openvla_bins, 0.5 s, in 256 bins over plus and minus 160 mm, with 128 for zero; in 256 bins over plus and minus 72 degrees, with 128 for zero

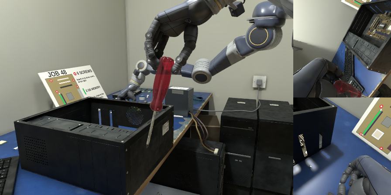R -99 67 1168, 14 99 -9, -98 15 9, 0, tips 17 37 106, 19 54 108, 6 44 67, -10 42 60, -22 41 55. L 43 -63 474, -25 97 -6, 83 18 -53, 22, tips 16 -30 124, 21 -65 124, 3 -67 125, -12 -58 120, -28 -65 109. Base. Camera 411, -2 -97 -24

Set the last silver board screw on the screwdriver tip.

150 116 118 100 162 113 0 128 128 128 128 128 128 128 128 128 128 128 128 128 128 128 156 114 209 102 180 138 18 128 128 128 128 128 128 128 128 128 128 128 128 128 128 128 128 128 128
